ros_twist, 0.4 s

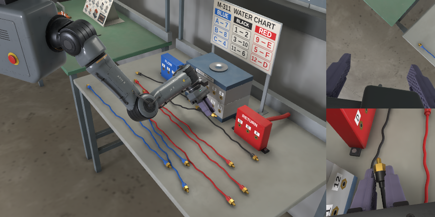R 391 -636 874, -14 -69 -71, -98 21 0, 18. L 535 396 1315, 0 0 -100, 0 -100 0, 94. Base. Camera -764 -975 1771, 72 36 -59, 44 -90 -1

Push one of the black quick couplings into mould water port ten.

right_twist: {linear: {x: 0.062, y: 0.119, z: 0.023}, angular: {x: -0.01, y: -0.01, z: 1.29}}
right_gripper: {position: 0.001}
left_twist: {linear: {x: 0.000, y: 0.000, z: 0.000}, angular: {x: 0.00, y: 0.00, z: 0.00}}
left_gripper: {position: 0.094}
cmd_vel: {linear: {x: 0.000, y: 0.000}, angular: {z: 0.000}}
